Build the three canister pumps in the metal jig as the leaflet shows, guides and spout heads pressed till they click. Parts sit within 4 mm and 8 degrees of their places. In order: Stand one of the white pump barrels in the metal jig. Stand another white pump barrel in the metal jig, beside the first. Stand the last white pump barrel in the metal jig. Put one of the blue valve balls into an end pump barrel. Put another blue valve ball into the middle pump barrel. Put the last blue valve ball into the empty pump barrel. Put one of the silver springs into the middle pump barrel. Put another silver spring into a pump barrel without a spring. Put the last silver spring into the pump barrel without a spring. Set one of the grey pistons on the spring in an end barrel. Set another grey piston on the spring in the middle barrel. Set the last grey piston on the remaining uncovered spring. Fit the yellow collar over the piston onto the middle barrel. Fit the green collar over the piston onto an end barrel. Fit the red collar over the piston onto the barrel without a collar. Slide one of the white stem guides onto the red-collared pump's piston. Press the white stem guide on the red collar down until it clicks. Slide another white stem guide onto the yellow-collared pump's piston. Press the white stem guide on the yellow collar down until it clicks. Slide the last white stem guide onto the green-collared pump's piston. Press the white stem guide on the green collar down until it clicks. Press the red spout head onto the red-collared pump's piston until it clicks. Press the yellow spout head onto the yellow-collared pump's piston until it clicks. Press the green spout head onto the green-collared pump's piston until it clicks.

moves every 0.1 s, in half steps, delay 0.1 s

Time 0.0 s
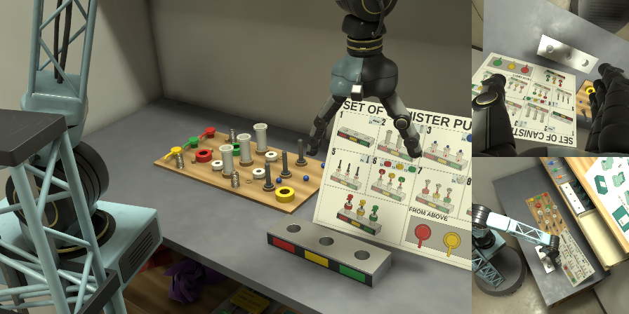C528 R548622483500600500407500537152t500408676i530590678m500590678r470590678e448503456

hold
Ri500503499r500503499
Ri500513494r500513494
Ri500520490r500520490
Ri500528483r500528483
Ri500522485r500522485
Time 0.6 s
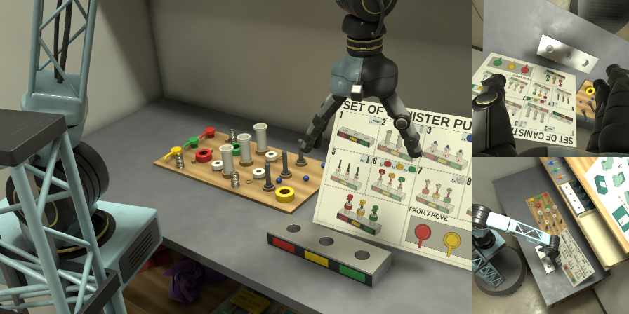C528 R548622483500600500407500537152t500408676i530610668m500590678r470610668e448503456

Ri500512491r500512491
Ri500506495r500506495
Ri500503497r500503497
hold
R496502507t500504500i500502498m500497500r500502498
R489506517500502500500t500507500m500493500
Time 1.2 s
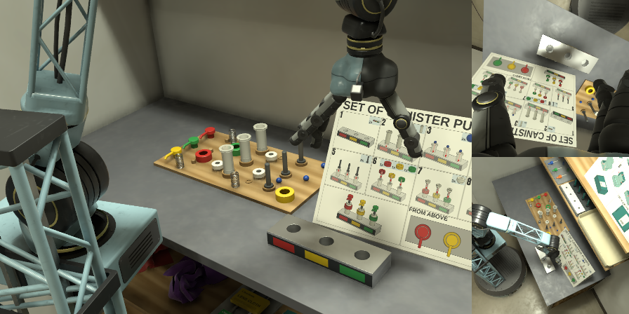C528 R548622483500600500407500537152t500407676i530621660m500590678r470621660e448503456

R474512536500506500500t500510500m500490500
R460520557500510500500t500510500m500490500
R448526576500514500500t500510499m500490499
R440530585500518500500t500508499m500490499
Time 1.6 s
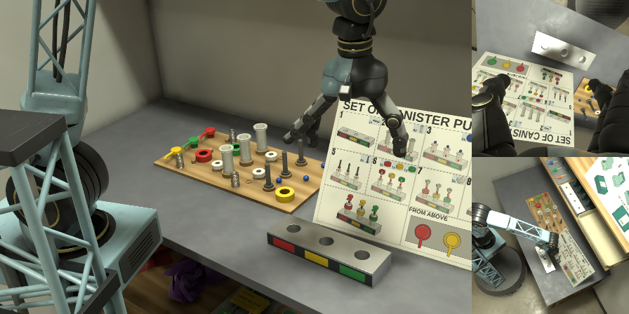C528 R542625491500600500409500542136t500419676i530622660m500578679r470622660e445502459

R437530588500520500500t500507500m500490500
R436532590500522500500t500506500m500490500
R437532588502524501500t500507500m500489500
R437534588502524501500t500507500m500488500
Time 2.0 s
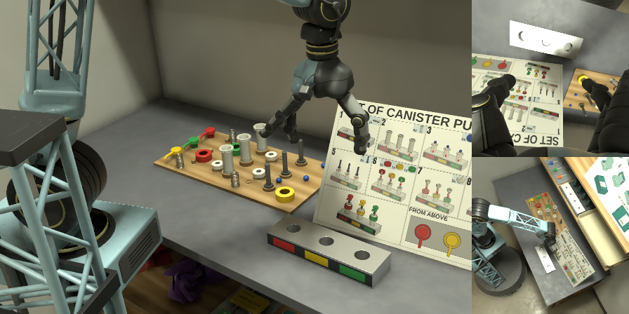C528 R529632509501600499416501555115t500427676i530622660m500565678r470622660e443501465

R436532590502524501500t500508500m500488500
R435532591500524500500t500508500m500488500
R436532590500526500500t500509500m500488500e513504523
R436532590502526501500t500509500m500489500
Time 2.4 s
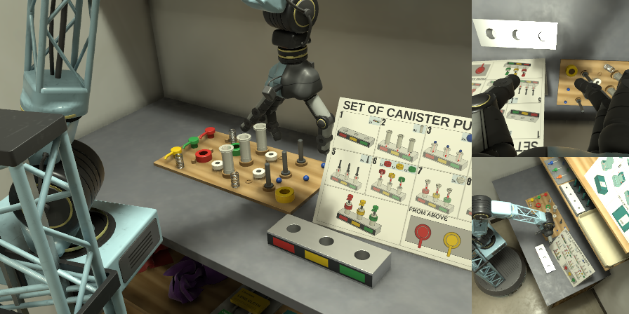C528 R517638527501600499427501569092t500435676i530622660m500551678r470622660e444502470

R437534588502526501500t500509499m500489500
R436534590502526501500t500509500m500495500
R435534591502526501500t500509500m500495500
R436532590502526501500t500510500m500496500
